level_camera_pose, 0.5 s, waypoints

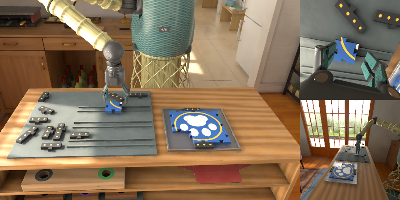R -139 656 1046, 0 100 0, 100 0 -5, 83. Base. Camera 725, 1 53 85, 100 -2 0
R465664511500600500600500495083 B500500500

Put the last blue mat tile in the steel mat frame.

R462667513500600500600500506083
